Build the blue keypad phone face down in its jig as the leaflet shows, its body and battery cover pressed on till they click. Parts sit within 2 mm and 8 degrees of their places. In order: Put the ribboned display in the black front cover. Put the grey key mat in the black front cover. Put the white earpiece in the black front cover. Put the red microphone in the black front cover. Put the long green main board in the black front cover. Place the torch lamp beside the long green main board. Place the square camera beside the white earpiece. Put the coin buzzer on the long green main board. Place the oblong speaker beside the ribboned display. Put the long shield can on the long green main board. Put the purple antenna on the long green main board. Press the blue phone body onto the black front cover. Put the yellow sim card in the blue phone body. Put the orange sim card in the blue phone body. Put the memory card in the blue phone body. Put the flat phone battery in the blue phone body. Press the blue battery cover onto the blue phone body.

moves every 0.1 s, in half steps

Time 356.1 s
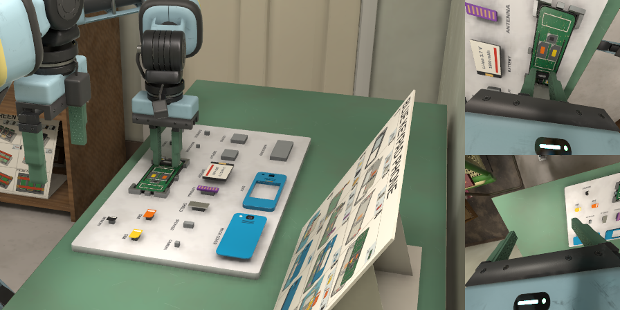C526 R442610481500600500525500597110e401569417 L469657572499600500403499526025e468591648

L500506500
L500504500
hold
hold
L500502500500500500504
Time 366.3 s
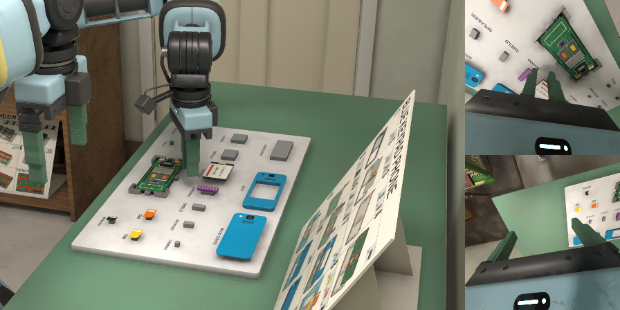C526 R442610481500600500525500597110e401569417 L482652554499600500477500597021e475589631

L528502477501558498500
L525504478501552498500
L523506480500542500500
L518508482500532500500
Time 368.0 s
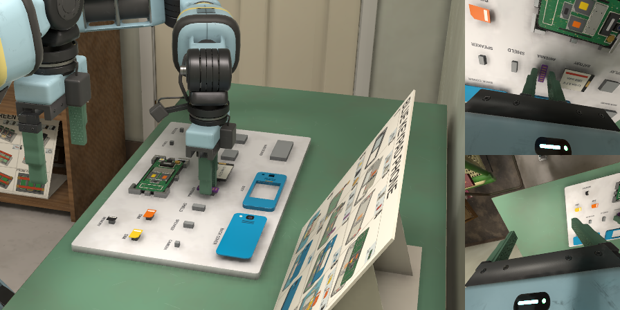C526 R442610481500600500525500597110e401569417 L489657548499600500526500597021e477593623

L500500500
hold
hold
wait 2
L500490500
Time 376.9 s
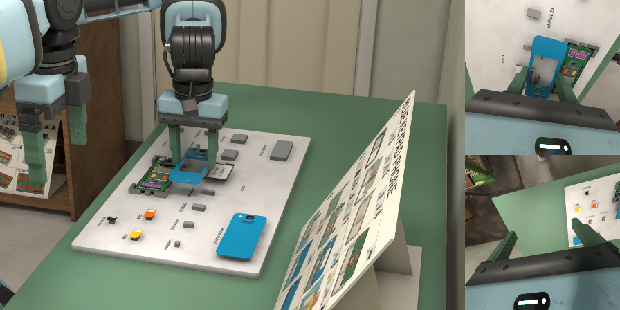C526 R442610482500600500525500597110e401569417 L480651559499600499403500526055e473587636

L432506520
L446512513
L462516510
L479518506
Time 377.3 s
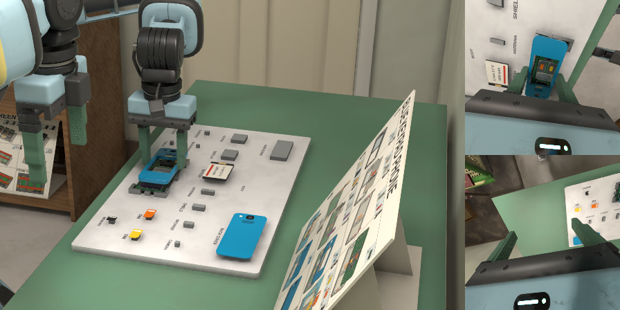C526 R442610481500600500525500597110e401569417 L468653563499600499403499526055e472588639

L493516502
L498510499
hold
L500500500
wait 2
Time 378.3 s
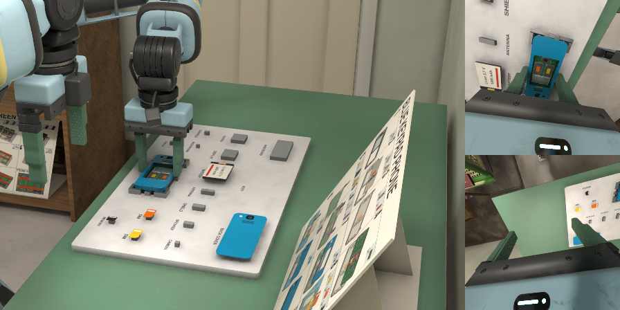C526 R442610481500600500525500597110e401569417 L467657563499600500403499526055e472589639

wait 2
L500506500
L500510500
L500516500
L500520500
L500522500
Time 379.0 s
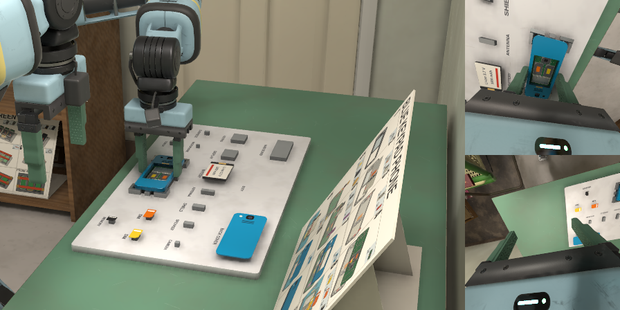C526 R441610482500600500525500597110e401569417 L467657563499600500403499526055e472590639

L500524500
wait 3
L500516500
L500510500
L500502500
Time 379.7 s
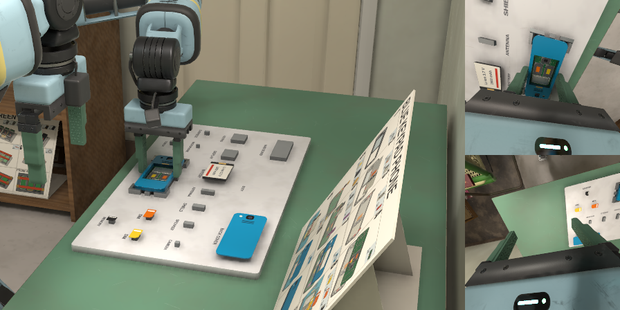C526 R441610481500600500525500597110e401569417 L467657563499600500403499526055e472590639

L500496500
hold
hold
L502502501
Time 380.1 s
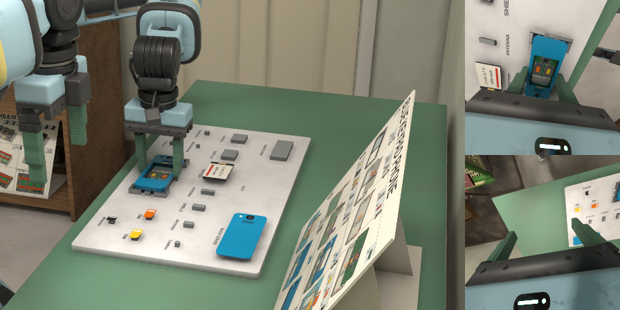C526 R442610481500600500525500597110e401569417 L467657563499600500403499526055e472590639

L502504501
hold
hold
L500502500498500499510
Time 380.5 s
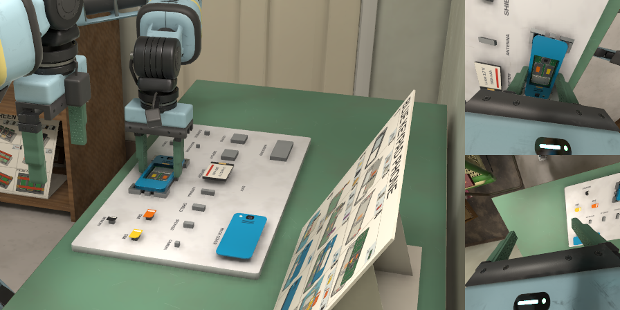C526 R442610481500600500525500597110e401569417 L467657563499600500403499526055e472590639

L500502500498500499505
hold
hold
L500498500
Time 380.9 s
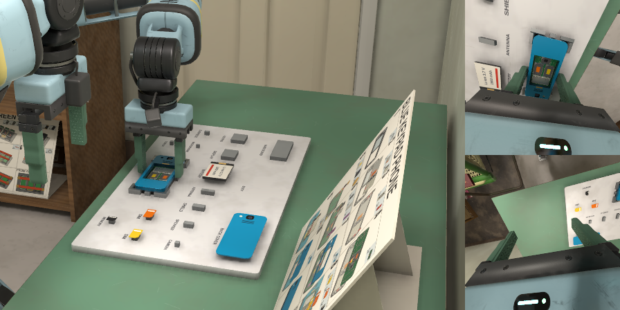C526 R442610481500600500525500597110e401569417 L467657563499600499403500526060e472590640

L500494500
L500490500500500500503
L500490500
L500494500
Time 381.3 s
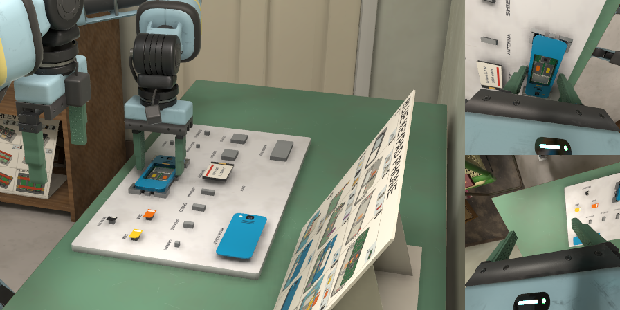C526 R442610481500600500525500597110e401569417 L467656563499600499403499526063e472589640

hold
L500498500
hold
L500500500
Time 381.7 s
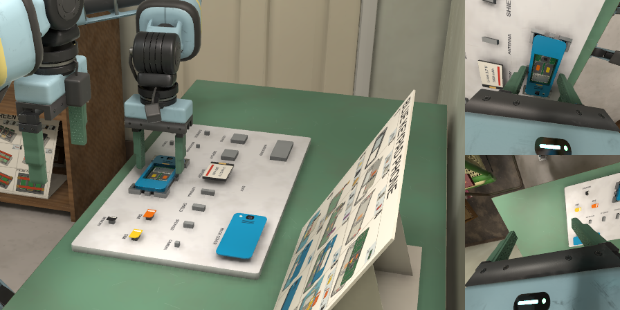C526 R442610481500600500525500597110e401569417 L467655563499600499403499526063e472589640

hold
hold
L498492491500506500471
L497482480500516500500
L496482457500532500500
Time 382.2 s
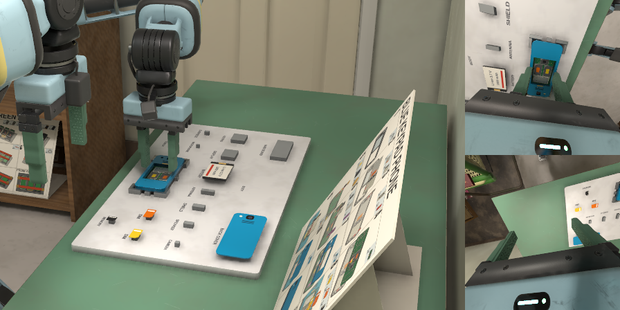C526 R442610482500600500525500597110e401569417 L467653560499600499406500534035e473588638

L495490438500546500500e521488435
L494496429500556500500
L494498429500560500500
L494500434500562500500
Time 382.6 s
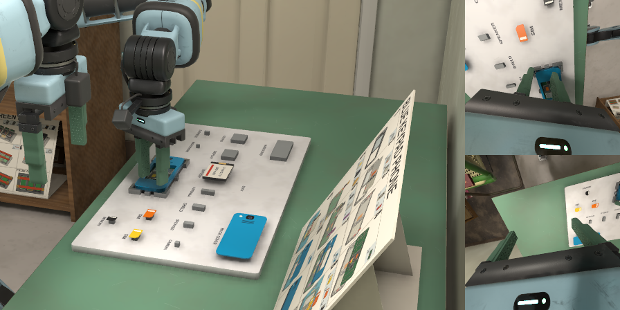C526 R442610481500600500525500597110e401569417 L465652545499600500429499570034e477587623

L494500436500564500500
L494500436500564500500
L494500436498564499500e503498438
L494500436498564499500
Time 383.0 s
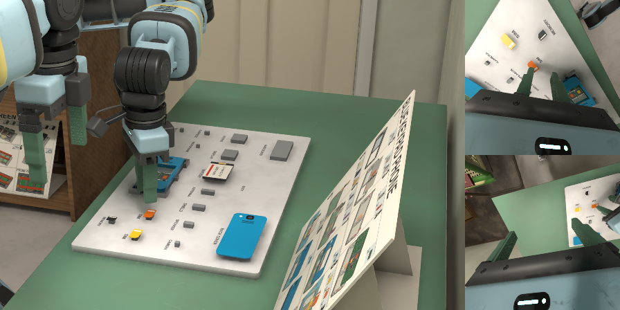C526 R442610481500600500525500597110e401569417 L464652531498600500470500596034e478588608

L494500436501562498500
L494502436500558500500
L493502438500552500500
L493506446498542499500
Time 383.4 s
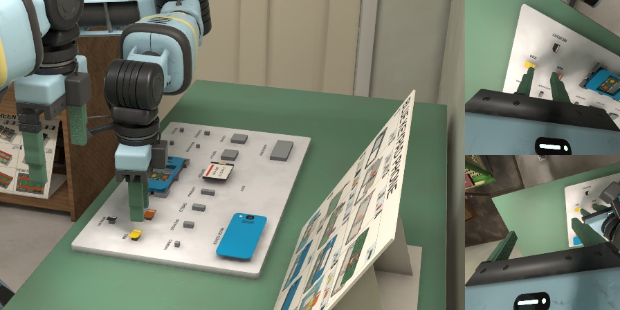C526 R442610481500600500525500597110e401569417 L462652517499600500512500599034e477589593

L495508455498532499500
L498512470500520500500
L500516487501510498500
hold
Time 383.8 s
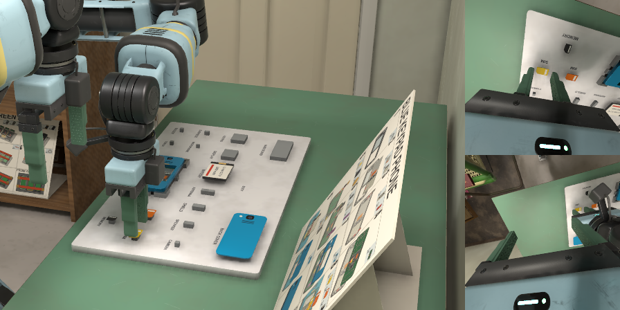C526 R442610481500600500525500597110e401569417 L462655511499600501525500597034e476592587

L500502500498500499500
hold
hold
L501506498
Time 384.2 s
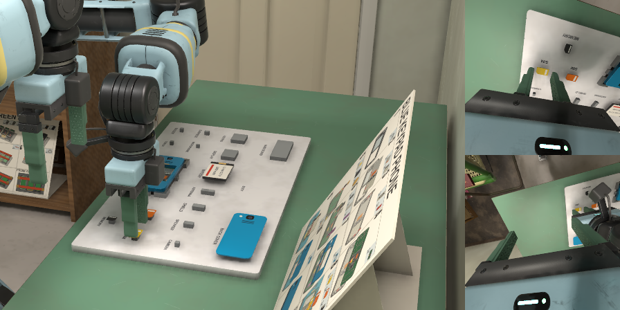C526 R442610481500600500525500597110e401569417 L462655511499600500525500597034e476592587

L501512498500502500500
L500512500
L499510502
hold
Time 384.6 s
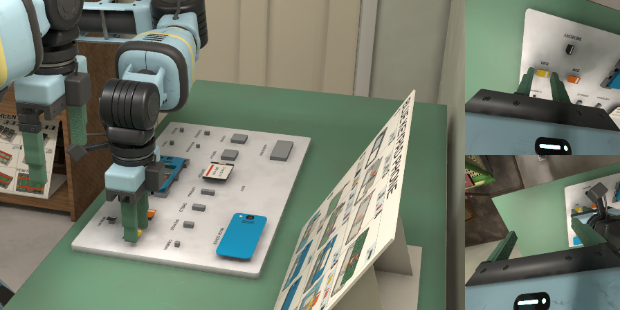C526 R442610481500600500525500597110e401569417 L462658511499600500526500597034e476593587

L500502500
L500500500500500500488
hold
hold
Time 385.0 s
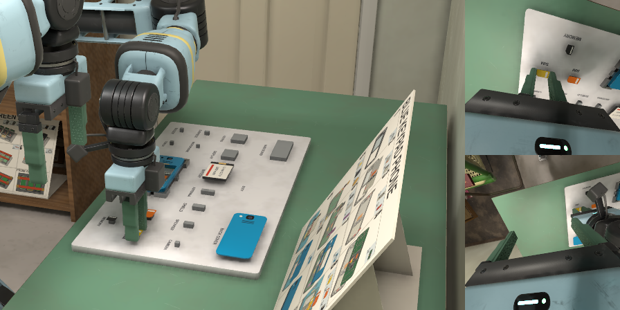C526 R442610481500600500525500597110e401569417 L462658511499600500526500597024e476593587

hold
L502502501
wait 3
L500500500500500500504
hold
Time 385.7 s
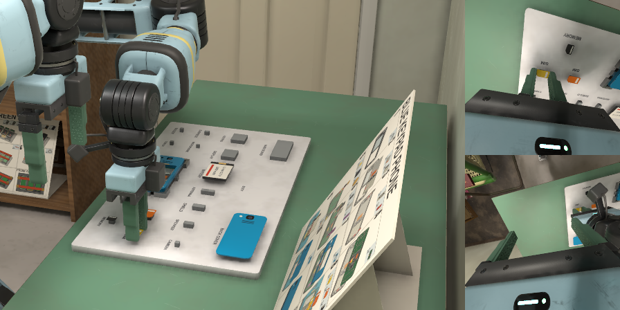C526 R442610481500600500525500597110e401569417 L462658511499600500526500597028e476593587

hold
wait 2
L500502500
L500502500500500500494
hold
